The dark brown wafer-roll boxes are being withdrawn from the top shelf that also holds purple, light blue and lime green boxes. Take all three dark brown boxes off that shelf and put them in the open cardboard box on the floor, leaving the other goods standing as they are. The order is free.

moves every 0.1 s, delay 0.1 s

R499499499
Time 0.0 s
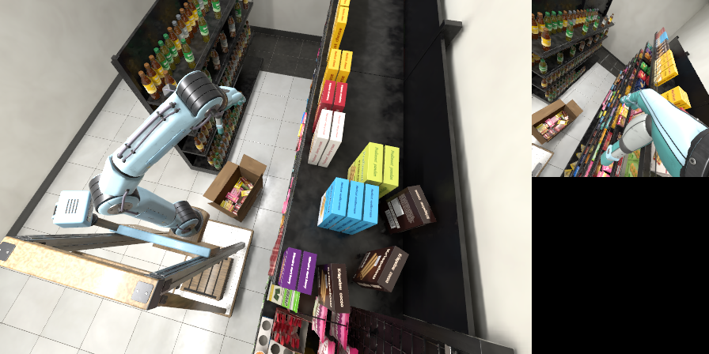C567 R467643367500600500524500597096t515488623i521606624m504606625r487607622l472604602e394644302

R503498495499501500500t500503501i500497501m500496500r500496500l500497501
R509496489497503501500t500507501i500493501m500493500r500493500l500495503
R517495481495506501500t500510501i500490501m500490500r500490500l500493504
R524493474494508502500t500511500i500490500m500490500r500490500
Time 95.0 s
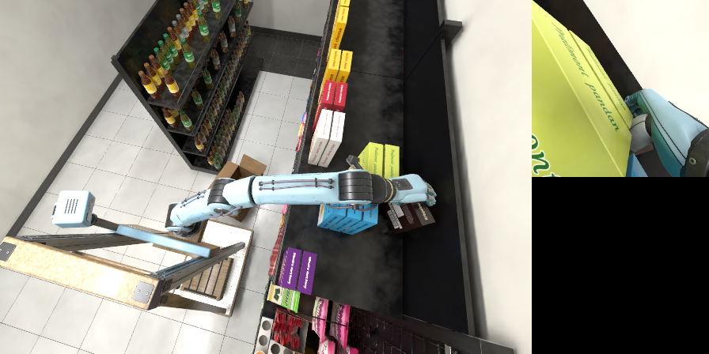C567 R602653301553583485583452528034t515518624i521567625m504568625r488570621l472579609e467666306

R492484490511508497500t500517497i500492499m501493498r500498500
R492481489513510496500
R491477489516512495500
R492475491518512494500
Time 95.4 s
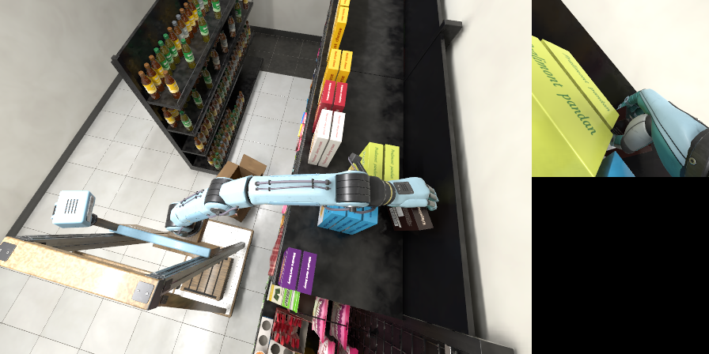C567 R600648298555583491583447515033t516519624i521567625m504567625r488570622l472579609e465664306

R493473494519511493500i499493498r500497499
R493471499520510492500
R493469505520508492500
R493467513521507491500
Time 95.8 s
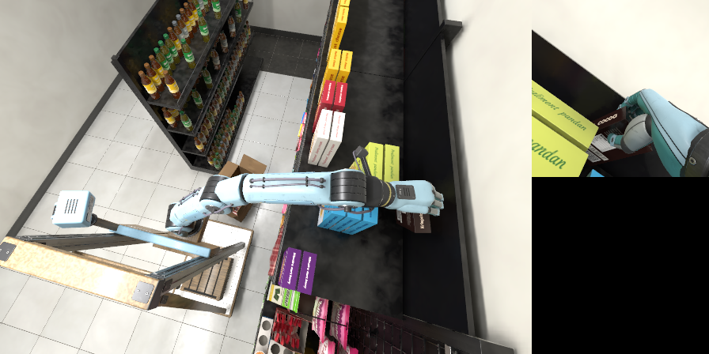C567 R598639296561580501579440491033t516519625i521566625m504567625r487569621l472579609e462662307

R494467518521505490500
R495466526521503489500
R495465531521502488500
R494465537521500487500
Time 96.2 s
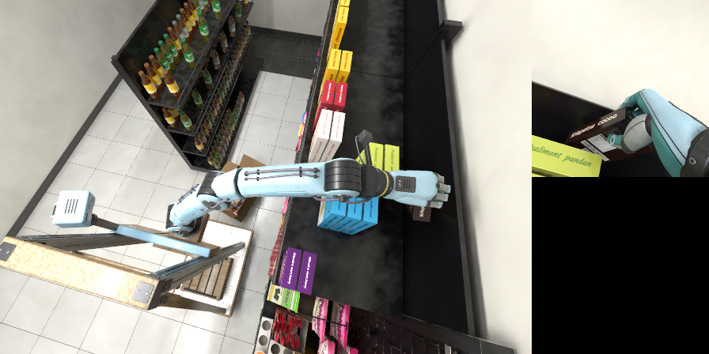C567 R597628302570570516571436469033t516519625i521566625m504567625r487568621l472579609e460661310

R493465541520499487500
R488466545520497489500
R483468549520496491500t499517496r500499500
R473471550520495494500
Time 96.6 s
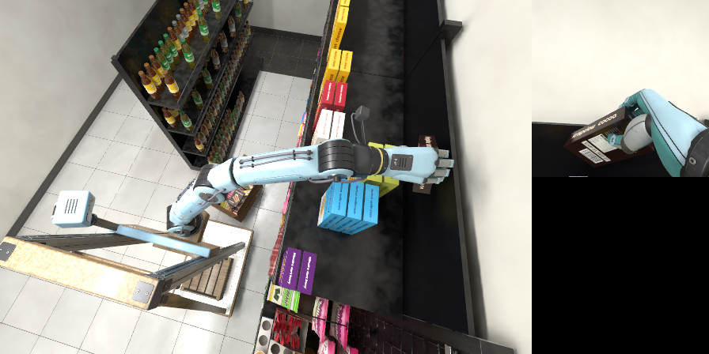C567 R596616317578553532562436454033t515519625i521566625m504566625r487568621l472579609e457659315

R464475549519493498500
R456481547516492502500
R451486544514491505500
R447490542512490508500
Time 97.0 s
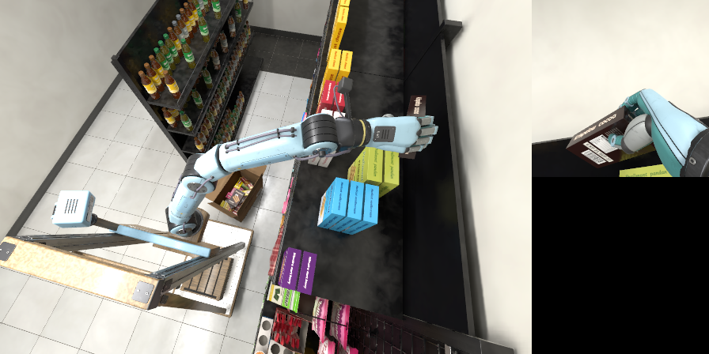C567 R585606335577540549563446445033t514519624i521566625m504566625r487568621l472579609e447654321

R444494539511489509500
R443498538509488510500
R443503537508488511500
R444509537505488512500
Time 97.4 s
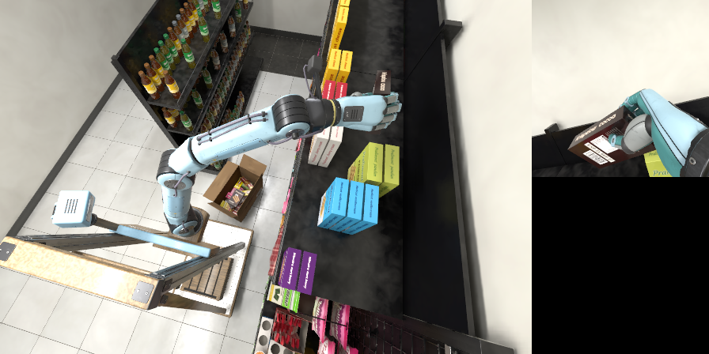C567 R566604350566540563575460447033t514519624i521566625m504566625r487568621l472579609e431648321

R446515536503488513500
R448523534500488513500t502517497
R451530533497488512500
R455537531494488511500
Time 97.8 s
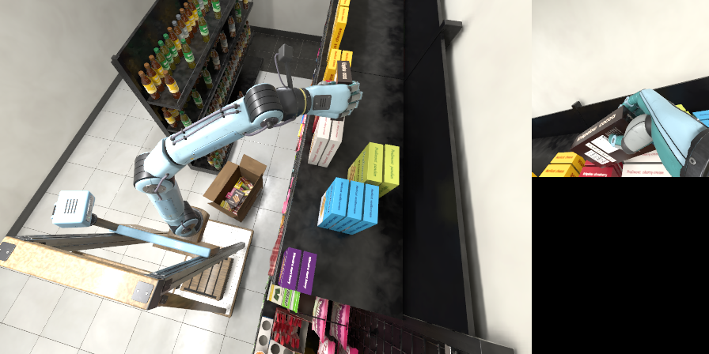C567 R547610363550545574586474457033t513519624i521566625m504566625r487568621l472579609e417644316

R459543530492489511500
R463548528490489510500
R465551526488490509500
R468554524487490509500
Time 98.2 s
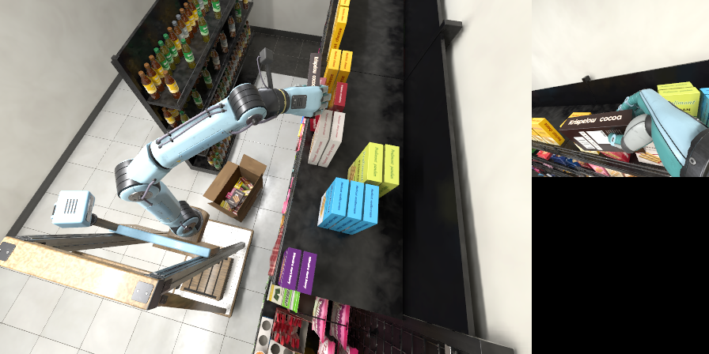C567 R532624374534556575594483470031t515520624i521566625m505566625r487568621l472579609e408643310

R470556524486490508500
R472557523486490507500
R472557521486490507500
R473557520487491506500
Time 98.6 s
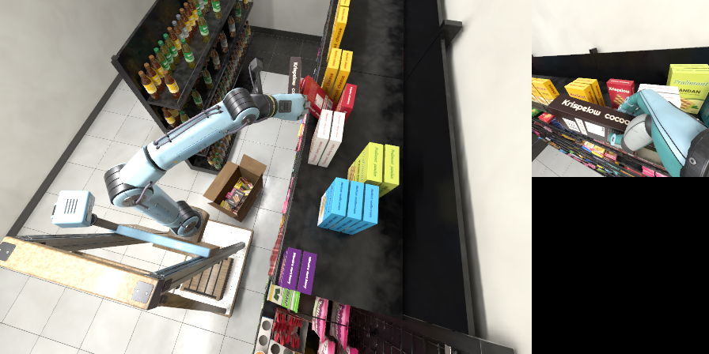C567 R521645383519570568598489484031t515521624i521566625m505566625r487568621l472579609e403643307

R472557519487491506500
R472558518487491505500
R472559518487491505500
R472559517488490504500
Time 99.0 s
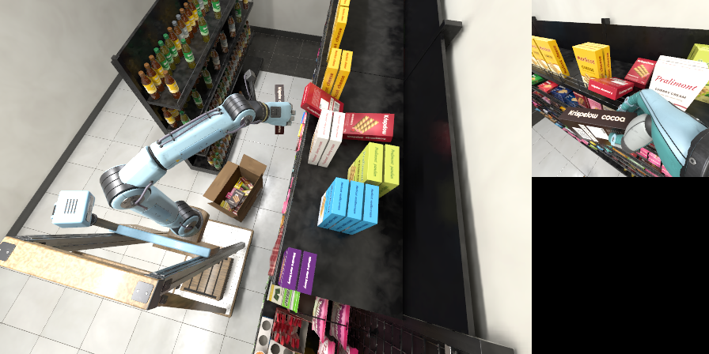C567 R511666389507582557600494496030t515521624i521566625m505566625r487568621l472579609e402643306

R473559516488490504500
R473559515488490504500
R473560515488491504500
R472560514488491503500
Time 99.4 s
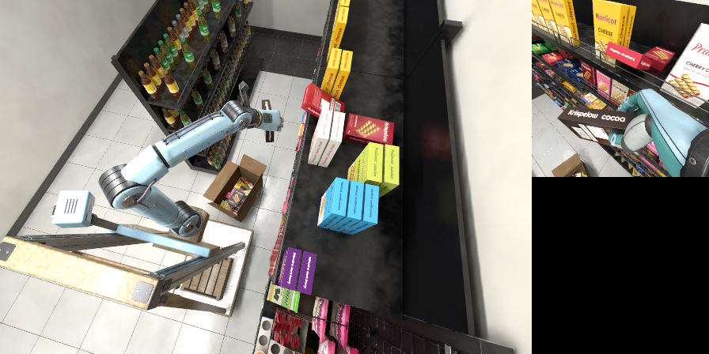C567 R501687395496589545600500509030t515521624i521566625m505566625r487568621l472579609e402643306

R472560514489491503500
R472560513489490503500
R471561514489490503500
R472561513489490503500
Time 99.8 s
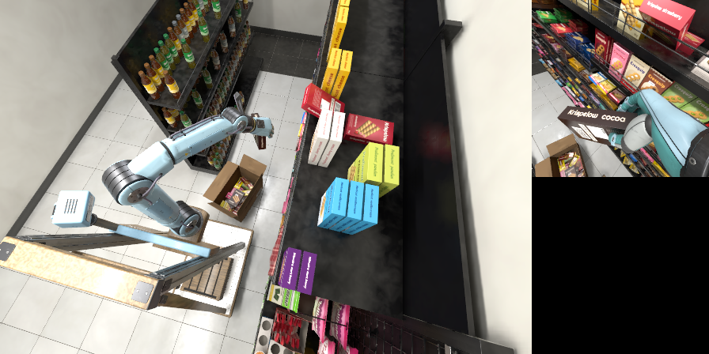C567 R492709400489594531598505520030t515521624i521566625m505566625r487568621l472579609e404643309

R471561513489490503500
R472561512489490503500
R472561511490489503500t502514497i500493498m499494498r500499500
R472561511490489503500
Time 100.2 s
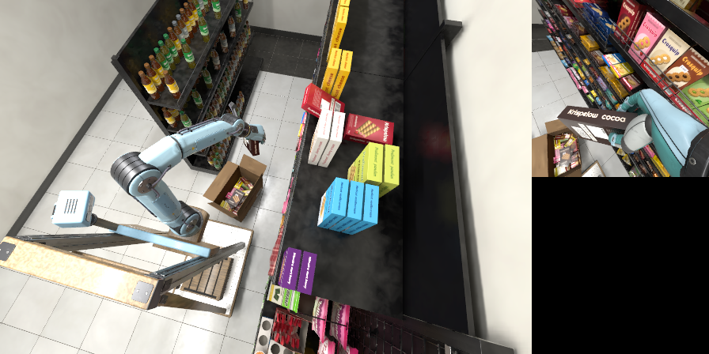C567 R482731404482597516595512530030t515521624i521566625m505566625r487568621l472579609e408643317

R472560511490490503500
R473557511491490503500
R475553510492491503500
R479545507493492503500
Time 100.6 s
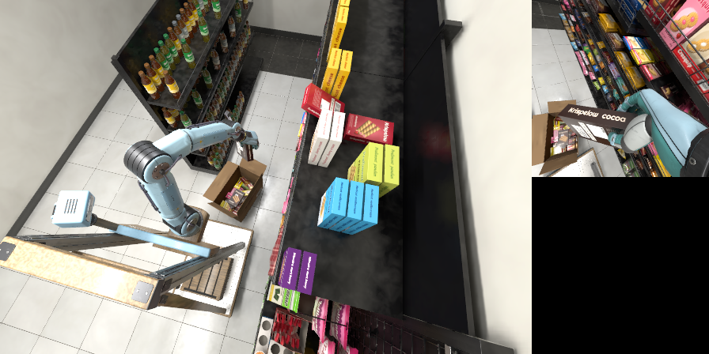C567 R472753407477597502589520540030t516521624i521566625m503566625r487567621l472579609e413645327

R483536506495494502500
R489522503497496501500
hold
hold
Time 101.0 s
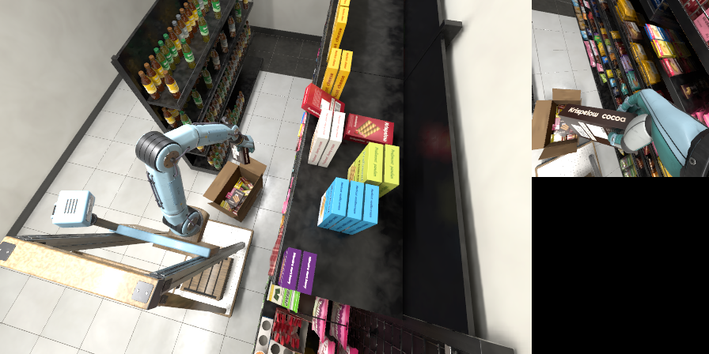C567 R466767410475597493585525546030t516521624i521566625m503566625r487567621l472579609e417648337

hold
Rt500514497r500499500
hold
R500499499
R501499499
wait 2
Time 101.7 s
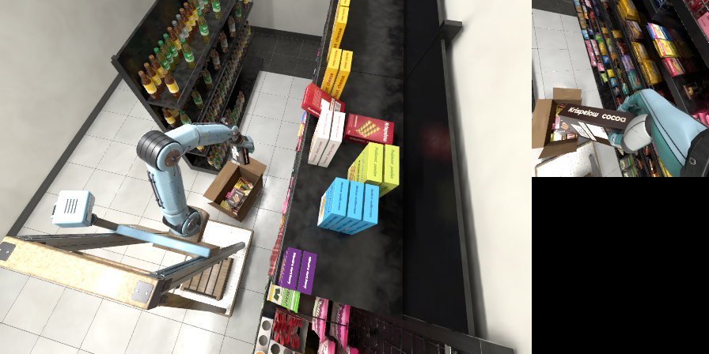C567 R466767410475597493585525546030t516521624i521566625m503566625r487567621l472579609e417648337

hold
R499499499
R499500499t499514497r500498500
R499503499e501504500
R499507499e500509500
R500512500e499513501
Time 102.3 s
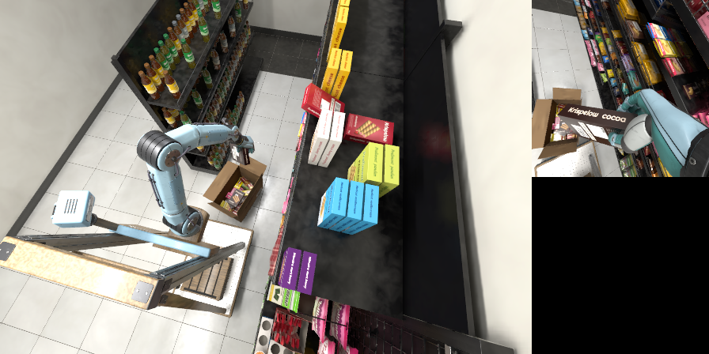C567 R466768409475597493585525546030t515521624i521566625m503566625r487566622l472579609e417648337

R500515500e498517501
R499519500e498520502
R499523500e499523502
R499526500e500525504
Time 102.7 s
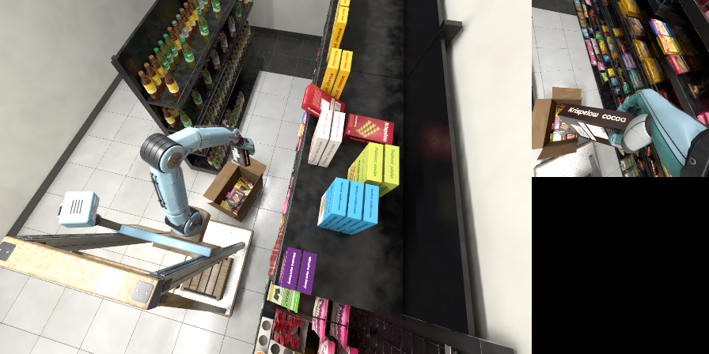C567 R466773410475597493585526546030t515521624i521566625m503566625r487566622l472579609e417654338

R500530499e500526506
R500529499e500526505
R499528499e500526504
R499524499e499525502
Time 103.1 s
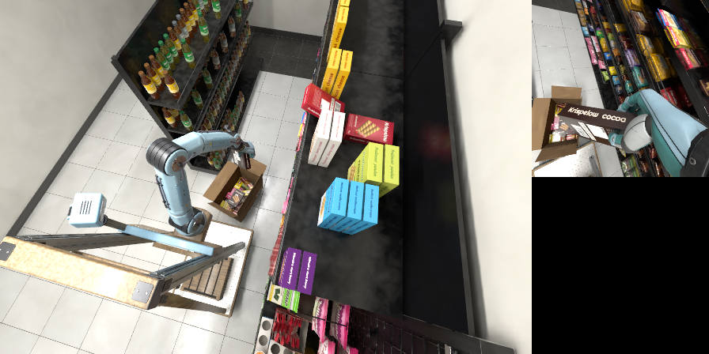C567 R466784410475597493585526546030t515521624i521566625m503566625r487566622l472579609e417663340

R499523499e499524501
R500523500e499524502
R499525500e500524502
R499524500e500524502
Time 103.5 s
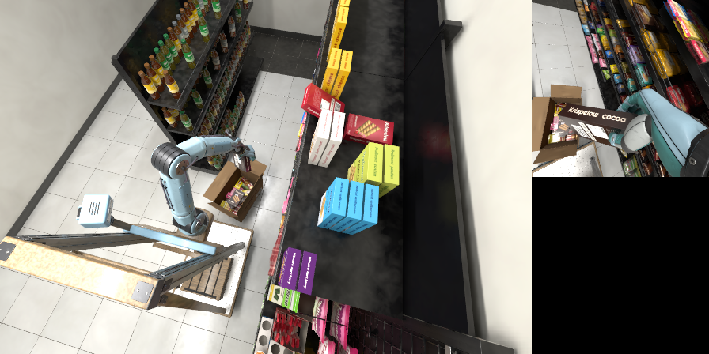C567 R466793410475597493585525546030t515521624i521566625m503566625r487566622l472579609e417671340

R499523499e499524501
R499523499e499524501
R499524499t498514497r500497499e499524501
R499523500e500524501
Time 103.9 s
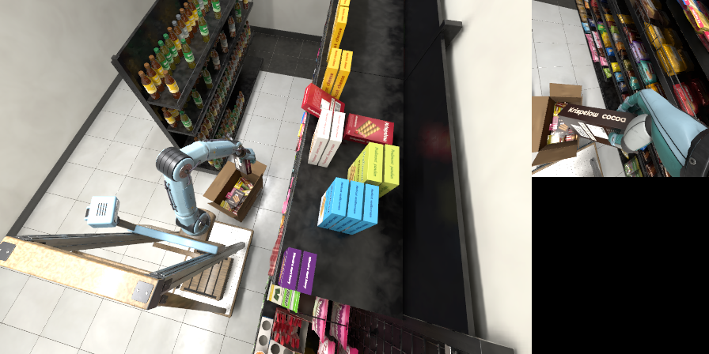C567 R466802410475597493585526546030t515521624i521566625m503566625r487566622l472579609e416680341

R500523500e500524501
R500524499e500524502
R500523499e499524501
R499524499e499524502
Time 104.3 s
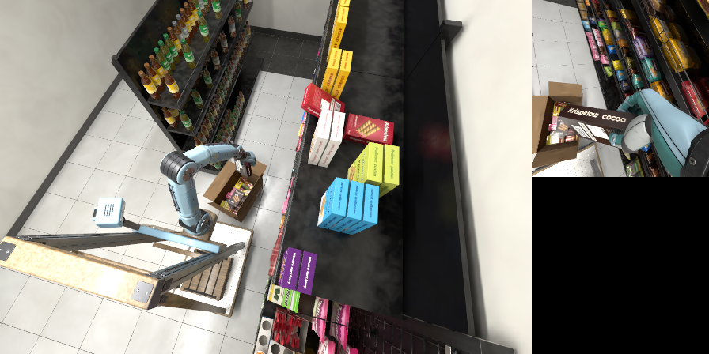C567 R466810410475597493585526546030t514521624i521566625m503566625r487566621l472579609e416688342

R499524499e500524502
R499523499e500524501
R500524499e500524501
R499524499e499525501
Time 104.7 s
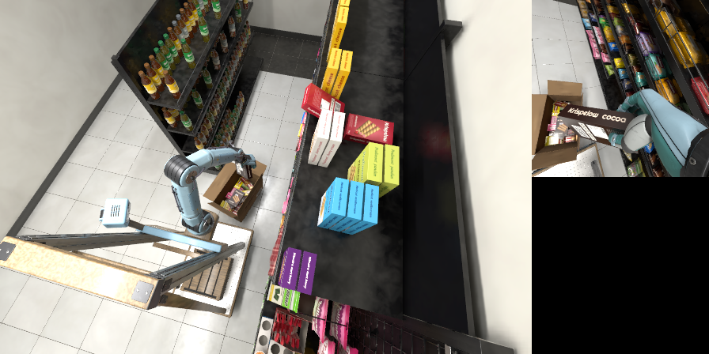C567 R466819410475597493585525546030t514521624i521566625m503566625r487566621l472579609e416696342

R499524500e499525501
R499524500e500525501
R500524499e500525501
R500525499e500525502
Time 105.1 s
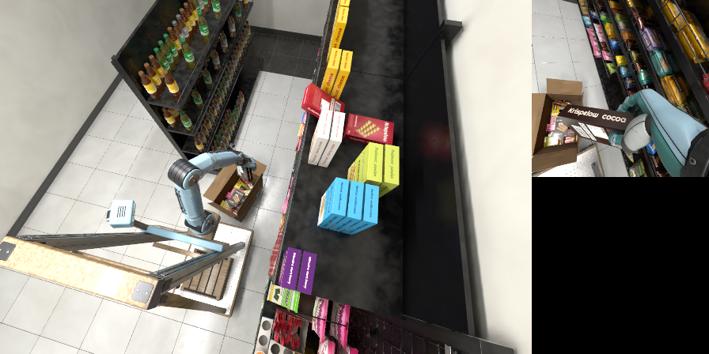C567 R466828410475597493585525546030t514521624i521566625m503566625r487566621l472579609e416705343

R499524499e499525501
R499524499e499525501
R499524499e500525501
R499525499e500525502
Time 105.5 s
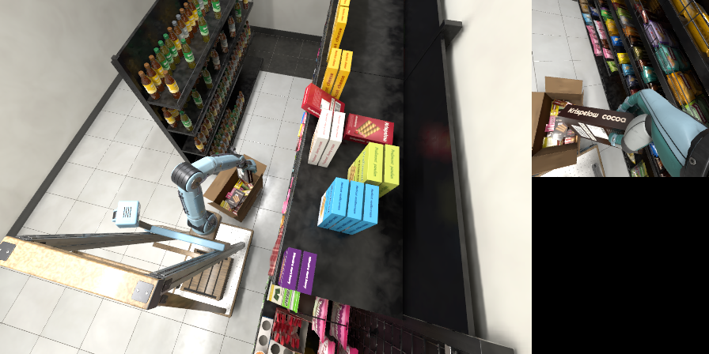C567 R466837410475597493585526546030t514521624i521566625m503566625r487566621l472579609e416714343

R499524500e500525502
R499524500e500525501
R500524499e500525501
R500524499e500525501
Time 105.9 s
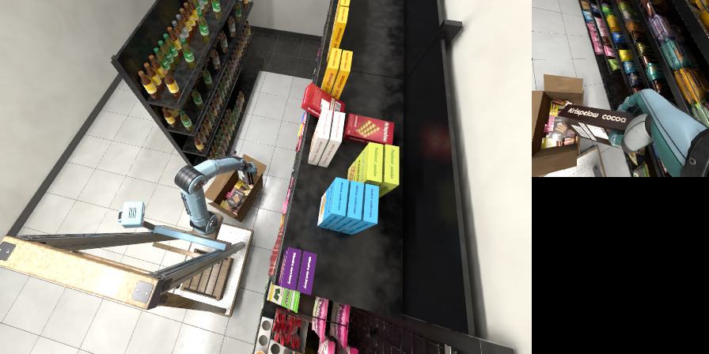C567 R466846410475597493585525546030t514521624i521566625m503566625r487566621l472579609e416722343

R499523499e499525500
R499524499e499525501
R499524499e499525501
R500524499e500525501
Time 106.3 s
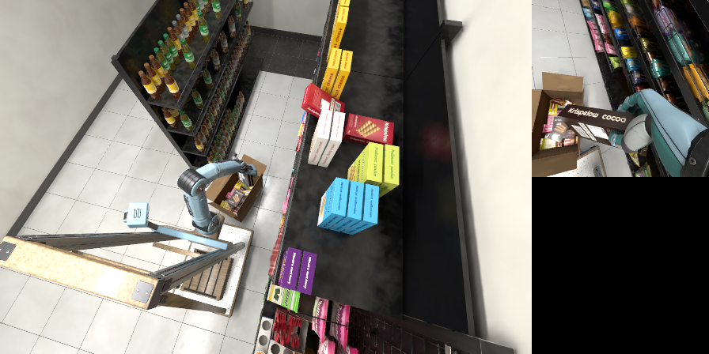C567 R466855410475597492585526546030t514521624i521566625m503566625r487566621l472579609e415731344

R500522499e500524499
R500520499e499524498
R499517499e498522496
R499513499e498517497
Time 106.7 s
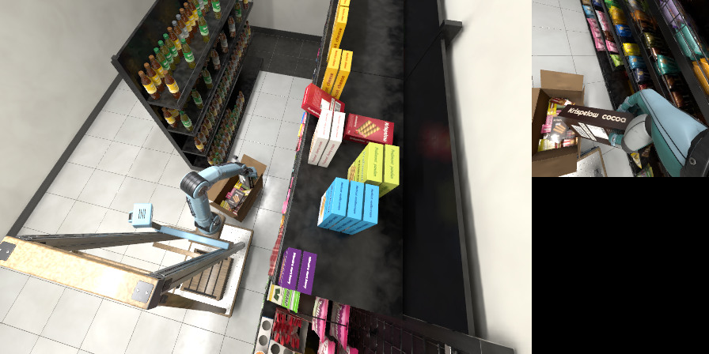C567 R466863410475597493585525546030t514521624i521566625m503566625r487566621l472579609e415739344

R499508499e499511498
R499504498e500505500
Re500502501
hold
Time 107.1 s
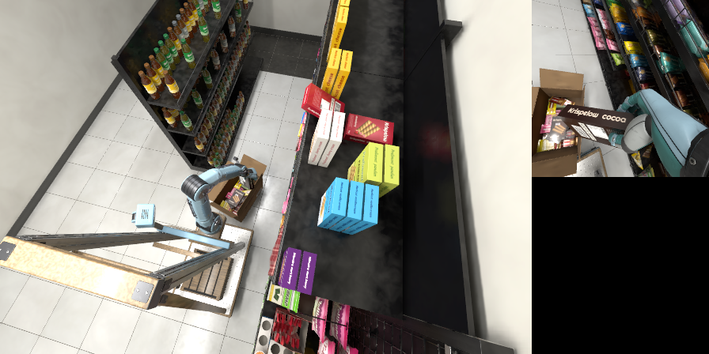C567 R466867409475597493585525546030t514521624i521566625m503566625r487566621l472579609e415744343

hold
hold
R500500500
R500505500e500507501
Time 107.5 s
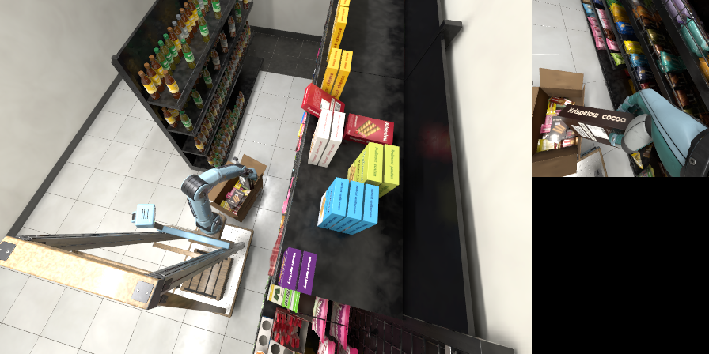C567 R466867409475597492585526546030t514521624i521566625m503566625r487566621l472579609e415744343

R500513501t500514497i500494499m501495499e500515501
R499523500e500522503
R499529500e502525506
R499529500e502525506
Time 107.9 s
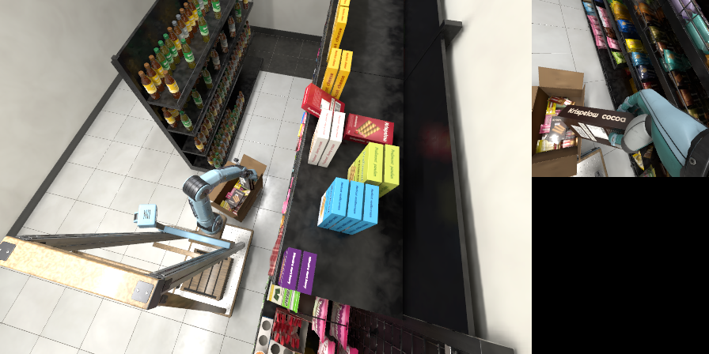C567 R466873410475597492585526546030t515521624i521566625m504566625r487566621l472579609e415748344

R500526500e501525504
R500523499e499524501
R500523499e499524500
R499520498e499524497
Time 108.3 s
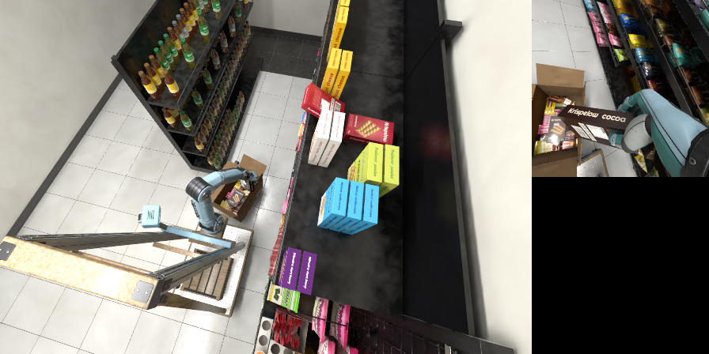C567 R466883410475597493585525546030t515521624i521566625m504566625r487566621l472579609e415757345

R499514498e498520494
hold
hold
hold
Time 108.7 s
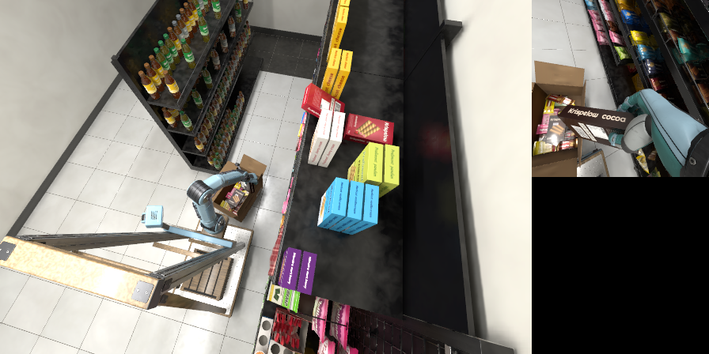C567 R466888409475597493585526546030t515521624i521566625m504566625r487566621l472579609e414764344

hold
R496508503497498501500
R493517508494496502500
R490528513491495504500
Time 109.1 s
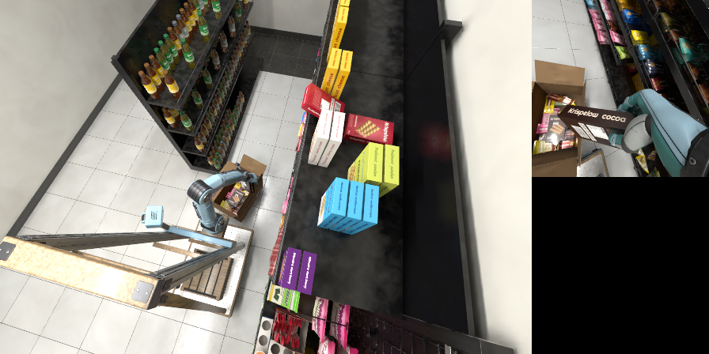C567 R465889410475596491584527547030t515521624i521566625m504566625r487566621l472579609e415764344

R488534515490494504500
R486541517488493505500
R484547519487491505500
R482553522486490506500
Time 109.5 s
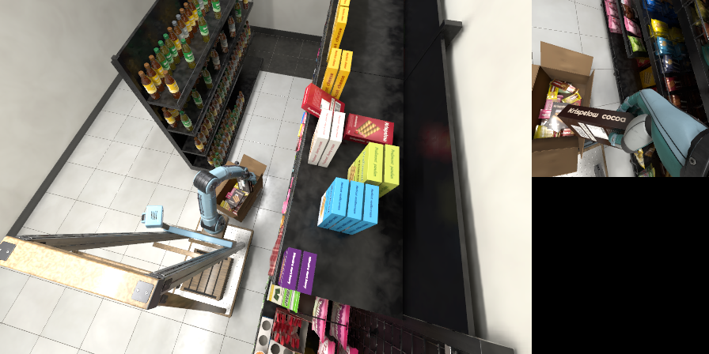C567 R461901415471593476579537549030t515521624i521566625m504566625r487566621l472579609e419768360

R480556523485490506500
R479558523484490506500
R479559523484490506500
R479559523485489505500
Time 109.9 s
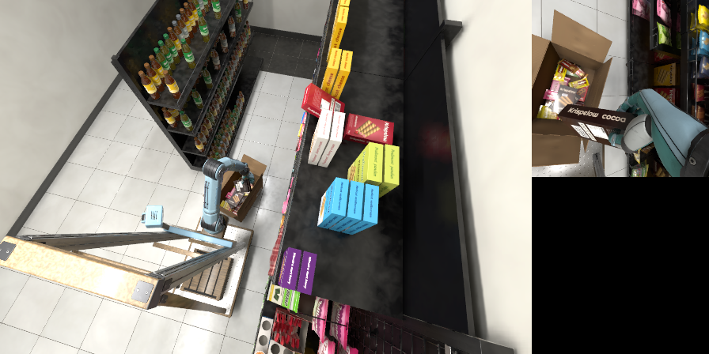C567 R454921422469584455570552549030t515521624i521566625m504566625r487566621l472579609e425779384

R479559522486489505500
R478560521487489505500
R478560521487489505500
R477560521487489504500
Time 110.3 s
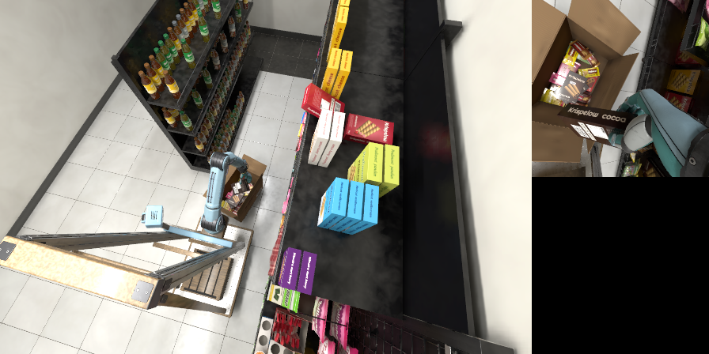C567 R447942429471572437559565548030t515521624i521566625m504566625r487566621l472579609e428798406

R478560520488489504500
R477560520488489504500
R478560519489490504500
R478560518489489504500
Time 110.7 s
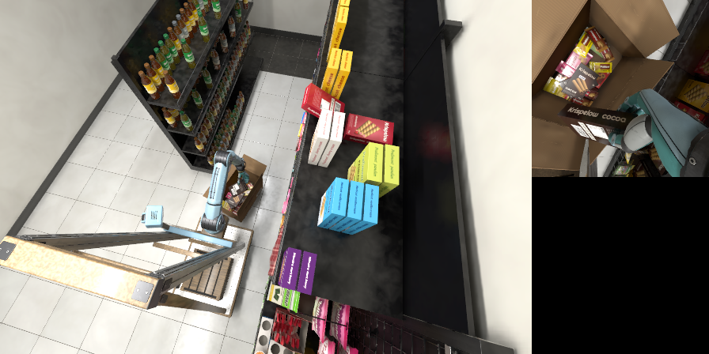C567 R439963436477560423549575544030t515521624i521566625m504566625r487566621l472579609e428820422

R478561517490489503500e495573526
R479562516491489503500
R479562515492489503500
R480562514492489503500
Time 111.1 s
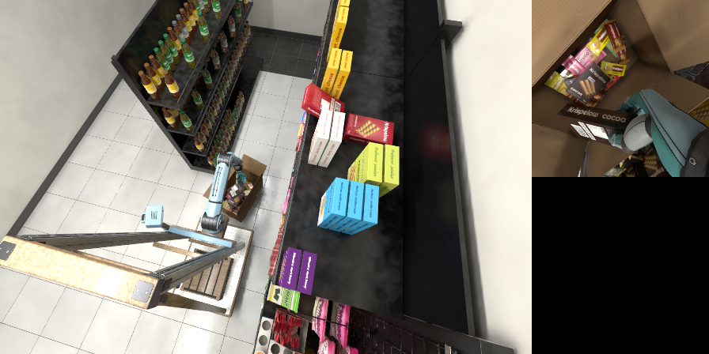C567 R432984442485549414541582540030t515521624i521566625m504566625r487566621l472579609e426846432

R481561512493489503500
R484559510494491503500
R486555509495492503500
R489549506496494502500
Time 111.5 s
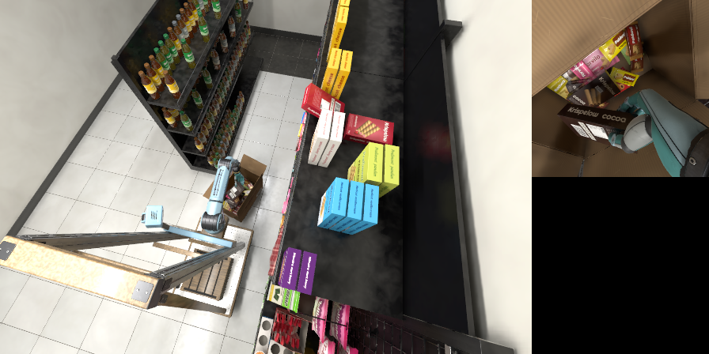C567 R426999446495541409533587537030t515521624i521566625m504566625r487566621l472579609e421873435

R493543504498496501500t499514497i500493498r501496498
R497536501
R499530500500499500500
R499523500r500498499
